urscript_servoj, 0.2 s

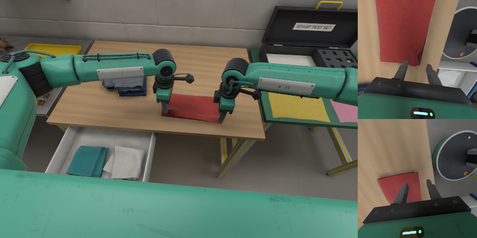R joints 80 36 -99 105 -99 78 -16, 530 -131 868, -4 1 -100, -100 6 5, 50. L joints 76 30 -93 98 78 -84 -24, 558 96 866, -5 1 -100, -100 6 5, 50. Torso joints 660. Base. Head 5 57. Camera 125 6 1437, 54 5 -84, 9 -100 0
servoj([1.3956, 0.6266, -1.7236, 1.8353, -1.7351, 1.3658, -0.2774]) # right
rq_move(140) # right
servoj([1.3214, 0.5166, -1.6156, 1.7084, 1.3671, -1.4593, -0.4211]) # left
rq_move(138) # left
set_torso([0.660])
set_base([0.000, 0.000, 0.0000])
set_head([0.0865, 0.9956])

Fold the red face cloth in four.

servoj([1.4196, 0.6328, -1.7168, 1.8555, -1.7509, 1.3753, -0.2626]) # right
servoj([1.3398, 0.5262, -1.6040, 1.7325, 1.3497, -1.4610, -0.4078]) # left
set_base([0.000, 0.000, -0.0001])
